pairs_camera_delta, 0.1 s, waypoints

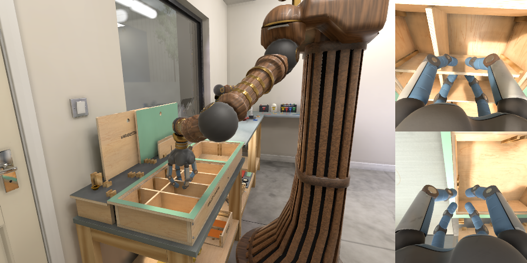R 163 -24 1614, 3 98 22, -92 11 -38, 35, tips 0 -28 178, 28 0 178, 0 28 179, -28 0 179. L -73 250 1040, 1 98 21, 90 -10 42, 34, tips 0 27 179, 26 1 178, 0 -27 178, -26 0 179. Base. Camera 452, -3 -98 -22

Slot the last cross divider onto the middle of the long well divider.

R: position x=+0 y=+0 z=+1 grip=-1 thumb thumb_x=+0 thumb_y=+0 thumb_z=+0 index index_x=+1 index_y=+0 index_z=+0 middle middle_x=+0 middle_y=+1 middle_z=+0 ring ring_x=+0 ring_y=+0 ring_z=-1 | L: position x=-2 y=-26 z=-6 rotation rx=+0.0 ry=+0.0 rz=-0.4 grip=-1 thumb thumb_x=+0 thumb_y=+1 thumb_z=-1 index index_x=+2 index_y=-2 index_z=+1 middle middle_x=+0 middle_y=-1 middle_z=+0 ring ring_x=+0 ring_y=+0 ring_z=+0 | base forward=+0 left=+0 turn_left=+0.0
